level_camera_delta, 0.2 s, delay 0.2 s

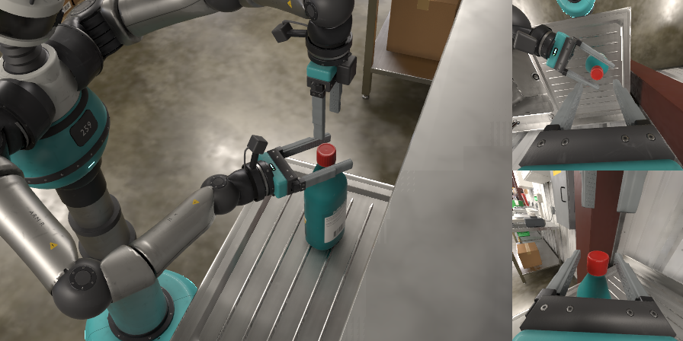R 81 802 734, 90 7 44, 44 0 -90, 65. L 66 711 728, 0 100 0, 45 0 89, 58. Camera 1948, -6 75 66, 100 8 0

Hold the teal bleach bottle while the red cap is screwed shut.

R500500500500500500460 L500500500500500500500
